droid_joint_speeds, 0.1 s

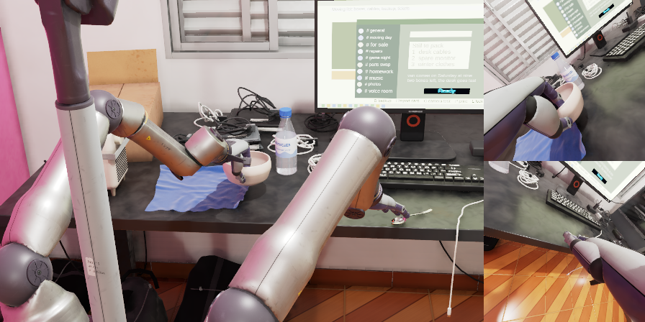R joints 9 44 106 -115 22 110, 629 -289 782, -5 0 -100, 96 -26 -5, 34, tips 61 114 82, 33 159 106, 5 170 111, -22 160 106. L joints -8 57 88 -139 28 131, 748 79 837, 32 0 -95, -95 -2 -32, 0, tips 17 -42 135, 23 -57 137, 5 -56 136, -13 -60 133. Camera -775 -554 1675, 83 35 -43, 36 -93 -5

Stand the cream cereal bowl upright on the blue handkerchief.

[0.00, 0.00, 0.00, 0.00, 0.00, 0.00, 0.68, 0.000, 0.000, 0.000, 0.000, 0.000, 0.000, 0.000, 0.000, 0.000, 0.000, 0.000, 0.000, 0.26, -0.15, 0.14, 0.08, 0.13, -0.01, 1.00, 0.000, 0.000, 0.000, 0.000, 0.000, 0.000, 0.000, 0.000, 0.000, 0.000, 0.000, 0.000]
